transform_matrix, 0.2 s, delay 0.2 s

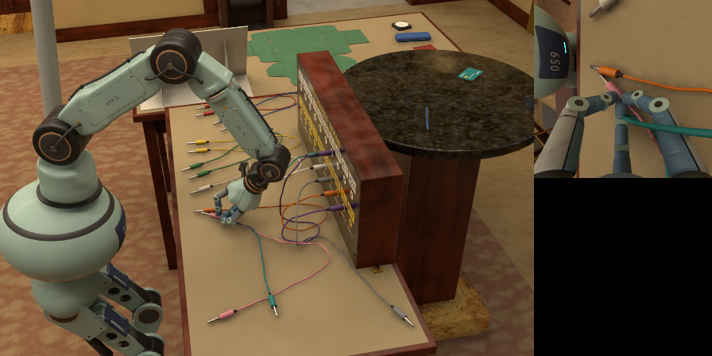R 346 -74 15, -52 29 -80, 70 -39 -59, 4, tips 0 -16 146, 9 1 145, -6 0 144. Base. Camera 280 -1403 1085, 11 80 -58, 98 -17 -4
matrix: 0.486 0.703 -0.519 0.346 0.874 -0.392 0.288 -0.074 -0.001 -0.593 -0.805 0.015; gripper: 0.004; thumb: 0.000 -0.016 0.146; index: 0.009 0.001 0.145; middle: -0.006 0.000 0.144
base: 0.000 0.000 0.000

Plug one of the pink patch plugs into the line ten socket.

matrix: 0.509 0.689 -0.516 0.347 0.861 -0.414 0.296 -0.076 -0.010 -0.595 -0.804 0.035; gripper: 0.002; thumb: 0.000 -0.015 0.146; index: -0.005 -0.001 0.138; middle: 0.007 -0.002 0.137
